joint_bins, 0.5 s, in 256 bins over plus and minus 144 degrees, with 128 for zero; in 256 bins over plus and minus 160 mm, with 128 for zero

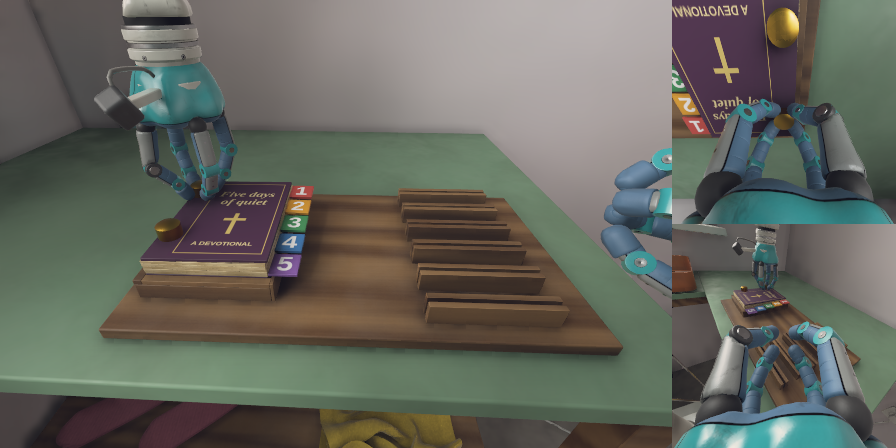R joints 22 69 -53 132 53 1 128, 364 -125 129, 43 89 -14, 68 -42 -59, 20, tips 0 -17 123, 17 0 123, 0 16 123, -17 0 123. L joints 83 58 -89 104 -90 71 -154, 457 234 64, 0 0 -100, -81 59 0, 16, tips 0 14 123, 14 0 123, 0 -15 123, -15 0 123. Torso joints 400. Base. Head 12 34. Camera 164 18 230, 82 17 -55, 20 -98 0

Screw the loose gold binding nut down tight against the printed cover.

128 128 128 128 128 128 128 40 128 128 128 128 128 128 128 128 128 128 128 128 128 128 128 128 128 128 156 62 128 141 131 142 128 132 128 113 132 113 128 132 129 128 128 128 128 128
